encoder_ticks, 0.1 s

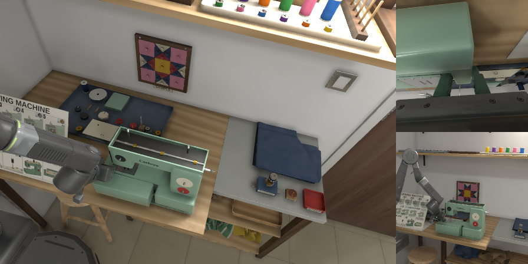R joints 52 34 107 72 32 -114, 395 -281 82, 65 -1 -76, 0 100 -1, 33. Torso joints 441. Base. Camera -12 -622 892, 64 5 -77, 22 -97 12
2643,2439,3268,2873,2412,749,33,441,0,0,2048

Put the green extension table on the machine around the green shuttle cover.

2647,2443,3268,2879,2418,743,48,441,0,0,2048
